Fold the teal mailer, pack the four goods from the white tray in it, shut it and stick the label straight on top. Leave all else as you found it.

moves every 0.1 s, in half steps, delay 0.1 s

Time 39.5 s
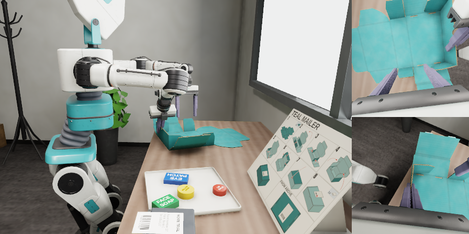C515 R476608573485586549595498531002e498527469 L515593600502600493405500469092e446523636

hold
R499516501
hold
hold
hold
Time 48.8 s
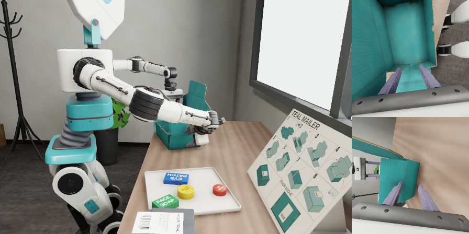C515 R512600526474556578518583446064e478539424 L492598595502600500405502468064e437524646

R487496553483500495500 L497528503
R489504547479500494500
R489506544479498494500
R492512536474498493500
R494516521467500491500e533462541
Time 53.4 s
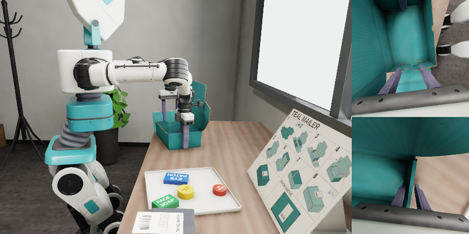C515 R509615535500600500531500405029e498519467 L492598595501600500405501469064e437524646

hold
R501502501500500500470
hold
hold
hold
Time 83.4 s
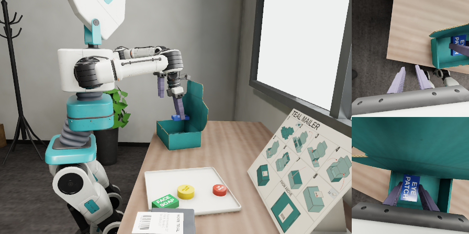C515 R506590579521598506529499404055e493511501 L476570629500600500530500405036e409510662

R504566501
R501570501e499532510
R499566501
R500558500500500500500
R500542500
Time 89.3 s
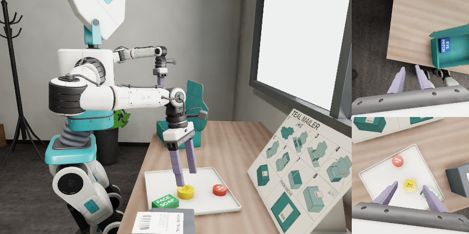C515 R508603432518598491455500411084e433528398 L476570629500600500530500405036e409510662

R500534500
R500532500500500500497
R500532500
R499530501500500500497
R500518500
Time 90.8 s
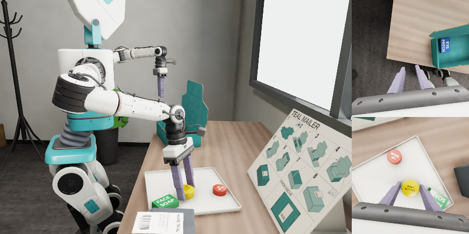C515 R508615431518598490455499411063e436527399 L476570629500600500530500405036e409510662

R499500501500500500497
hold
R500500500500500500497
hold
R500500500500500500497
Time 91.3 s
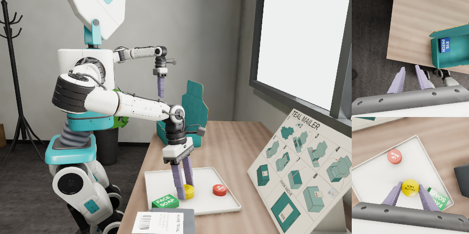C515 R508615432518598490455499411057e436527399 L476570629500600500530500405036e409510662

hold
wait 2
R500470500
R502440504e483510498
R502438521500496500500
R505454545500492500500
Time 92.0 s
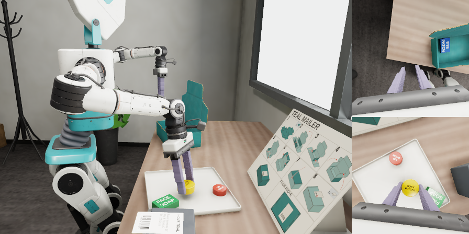C515 R508608432519598490455499411056e434528399 L476570628500600500530500405036e409510662

R507470572500488500500
R509480596500482500500
R508488606501480501500
R510490607501482501500
R510490607500482500500
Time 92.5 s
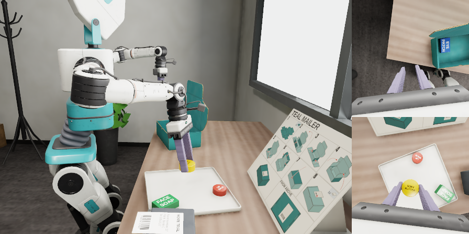C515 R510600456520598493469499405056e453522404 L476570629500600500530500405036e409510662

R510488607500480500500
R510488607501480501500e584468553
R510490607503480500500e580464563
R510490607501480499500e576470571
R508488606500482500500
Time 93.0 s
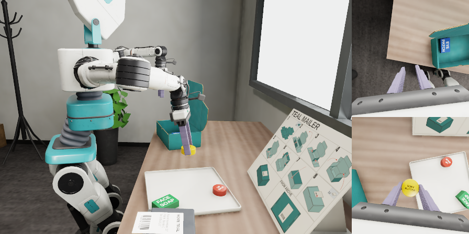C515 R513597486520598496487499401056e476514421 L476570628500600500530500405036e409510662

R509488609501482501500
R509490609503480500500
R510488607501480499500
R510488607501480499500e543484592
R509488609503480500500e535484592
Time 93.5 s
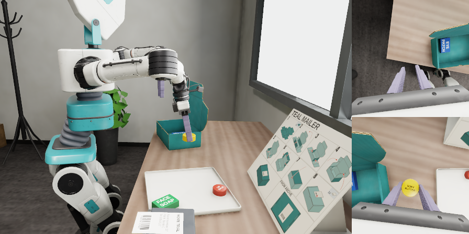C515 R515594513521598500503499400056e490511441 L476570628500600500530500405036e409510662

R510488607503480500500
R510490607500480500500
R510490607500482500500
R508488606501482499500
R507488599501482499500e503498582
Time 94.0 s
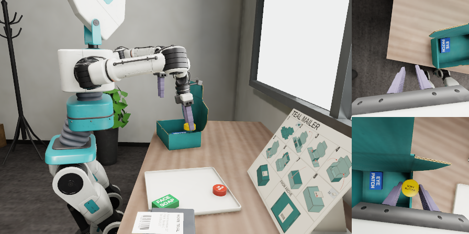C515 R517591546520598504523499403056e498509473 L476570629500600500530500405036e409510662

R504494561501488499500
R504498520
hold
hold
hold
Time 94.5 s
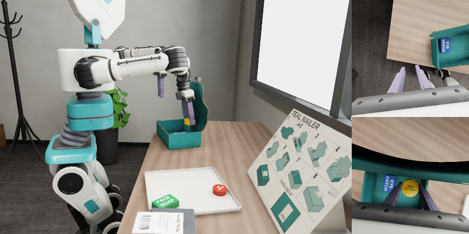C515 R518590557520598505530499405056e498509480 L476570628500600500530500405036e409510662

hold
hold
R500500497
hold
hold
hold
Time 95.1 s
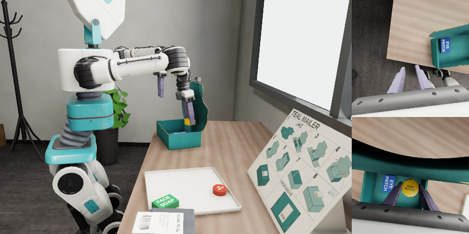C515 R518590556520598506530499405056e498509479 L476570629500600500530500405036e409510662

R501524501
R500550503501498501500
R500568503
R500572500500500500500
R500566500e502532513
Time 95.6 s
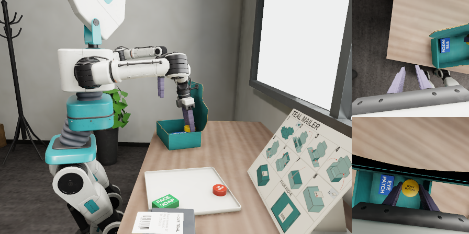C515 R518601557519598506531500405056e498514480 L476570628500600500530500405036e409510662

R500556500e500522511
R500540500
R500526500
R500518500
R499518499500500500512
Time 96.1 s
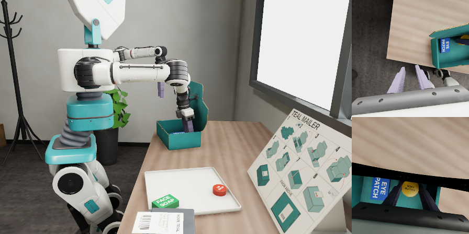C515 R518613557520598506530500405056e498521482 L476570629500600500530500405036e409510662

R500512500
hold
hold
hold
hold
R500460500
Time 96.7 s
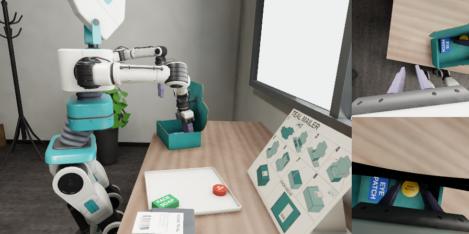C515 R518616557520598506530500405068e498523483 L476570629500600500530500405036e409510662

R500422500
R500408500
R501414496e497452486
R503424476500502500500e496456472
R507438452500504500507e495464452
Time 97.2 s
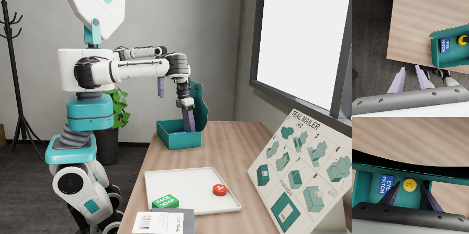C515 R518597556520598506530500405068e498513479 L476570629500600500530500405036e409510662

R513456424499506501500e493474428
R516466406499508501500e488482413
R514472396500510500500e481486403
R514474393500510500500e475492406
R517474393499510501500e469494409
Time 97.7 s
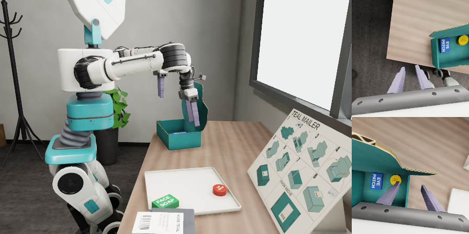C515 R522584532521598505523500403075e494506453 L476570629500600500530500405036e409510662

R518474395499510501500e464496412
R516476395499510501500e460502417
R514480396499510501500e457504425
R514490399497508500500
R516498403499508499500
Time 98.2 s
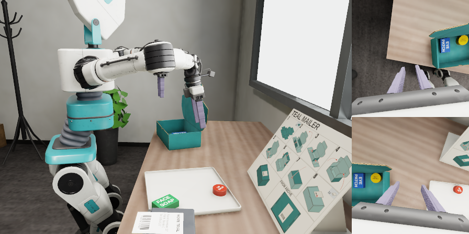C515 R527578503520598504514501401075e482507430 L476570628500600500530500405036e409510662

R515510407500508500500
R513518409499508501500
R513526412497510500500
R514532415499510499500
R514534415500508500500
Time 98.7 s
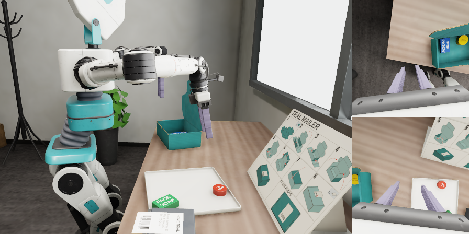C515 R531582478521598502506500400075e470514415 L476570629501600500530500405036e409510662

R512534413499508501500
R512534413499508499500
R514534415499508499500
R514534415500508500500
R514534415500508500500
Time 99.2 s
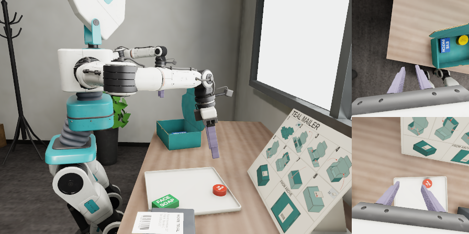C515 R534591456521598500500500400075e462519409 L476570629501600500530500405036e409510662

R512534416499508499500
R511532420499508499500
R507518452
R504506484
hold
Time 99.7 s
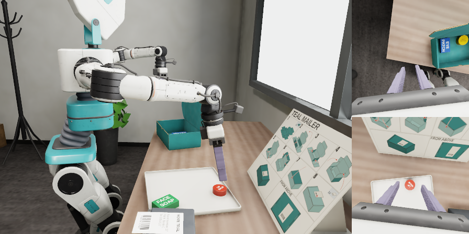C515 R537599436521598499493500400075e456522405 L476570628501600500530500405036e409510662

hold
hold
hold
R500498503
hold
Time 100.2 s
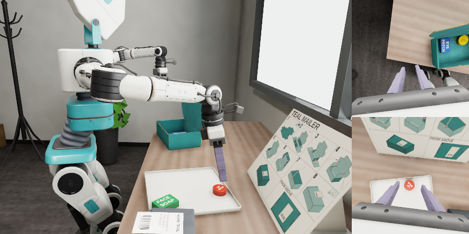C515 R537599435521598499493500400075e456522406 L476570629500600500530500405036e409510662

hold
R499500501
hold
hold
R500520500500500500497
R500538500500500500496
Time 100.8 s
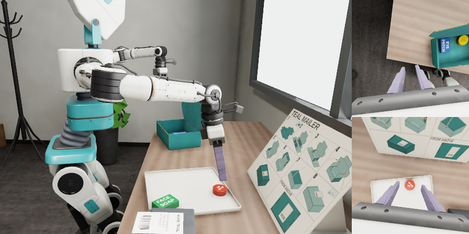C515 R537599436521598499493500400075e456522406 L476570629500600500530500405036e409510662

R500542500
R499538501500500500497e512496505 Le501500499
R499536501
R501530501500500500497
R499534499
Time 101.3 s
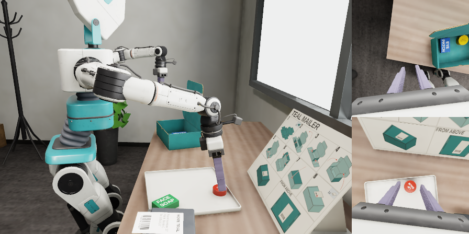C515 R537610436520598498493500400065e459522407 L476570629501600500530500405036e409510662

R500530500
R500518500
hold
hold
R500500500500500500497
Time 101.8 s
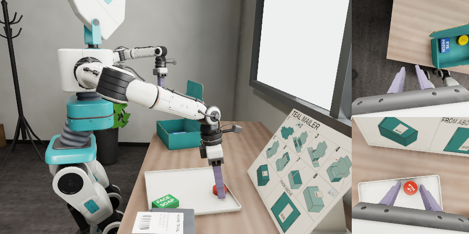C515 R537615436520598498493500400065e460522408 L476570629500600500530500405036e409510662

hold
hold
R500498500500500500496
hold
R500500500500500500497
hold
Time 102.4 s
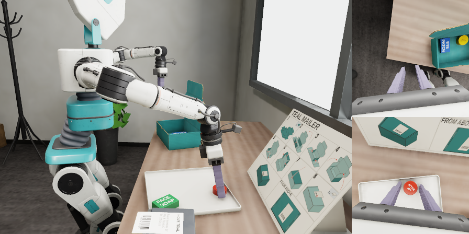C515 R537615436520598498493500400058e460522408 L476570629500600500530500405036e409510662

R500500500500500500497
hold
R500500500500500500497
hold
R500500500500500500497
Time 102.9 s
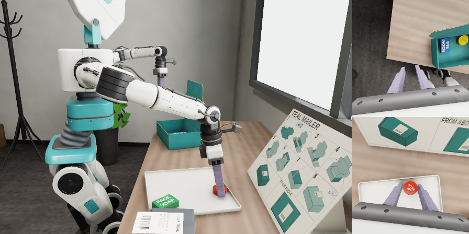C515 R537615436520598498493500400052e460522408 L476570629500600500530500405036e409510662

hold
R500500500500500500497
hold
R500500500500500500497
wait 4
R500470500
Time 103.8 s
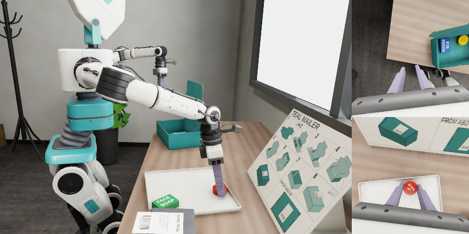C515 R537615436520598498493500400046e460522408 L476570629500600500530500405036e409510662

R499440504
R492434520500498500500
R487442540
R480450566500496500500
R472458589500492500500
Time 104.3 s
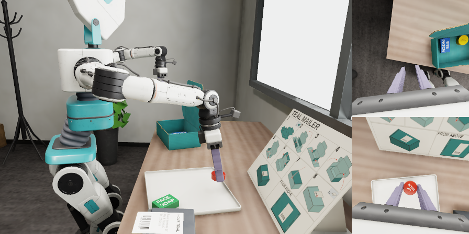C515 R535601442521598499494500400046e457521406 L476570628500600500530500405036e409510662

R470462597500492500500
R469464599501492501500
R469464599501492501500e535474524
R467464600501492501500e541472530 Le497492500
R467462598500492500500e544476532
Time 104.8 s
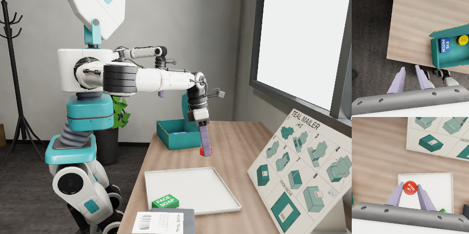C515 R526590469521598500502500400046e466516412 L476570628500600500530500405036e409509662

R466464599501492501500e550474543
R469464599501492501500e552470550
R470466597500492500500e550468555
R468474596500492500500e549468559
R468480596501492501500
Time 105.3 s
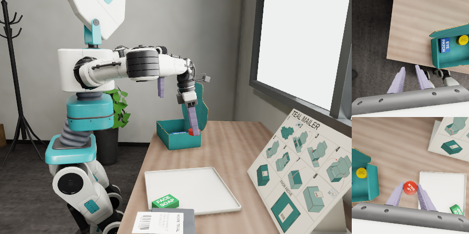C515 R517580496521598501510499400046e480507427 L476570629500600500530500405036e409509662

R470490595501492501500
R470500592501492501500
R471506590503492500500
R471512590503494500500e534490581
R471516590500494500500e530486588
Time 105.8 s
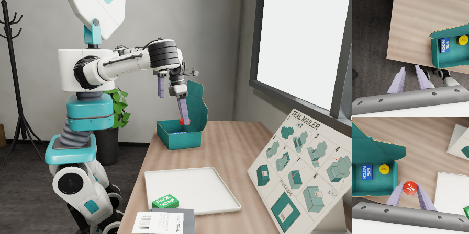C515 R509579520520598503516500401046e490504443 L476570629500600500530500405036e409509662

R472518589500492500500
R471518587501492501500
R471516587503494500500
R471516587501494499500
R471516590500492500500e504504590
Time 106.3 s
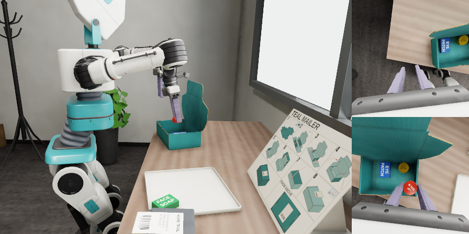C515 R500584547520598504523500403046e497504473 L476570628500600500530500405036e409509662

R471516590500492500500
R471516587503492500500
R471516587503492500500
R474516582501494499500
R482510552
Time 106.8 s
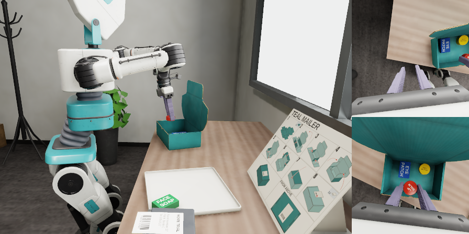C515 R492588569519598505529500404046e495507493 L476570628500600500530500405036e409509662

R495502517
hold
hold
R500500500501498501500
hold
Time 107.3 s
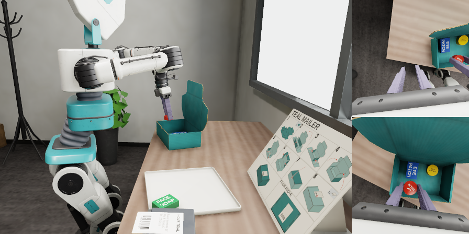C515 R490590575520598506530500405046e493508500 L476570628500600500530500405036e409509662

R499514499e500500500
R496536496500502500500
R496556496
R499568499
R499570499
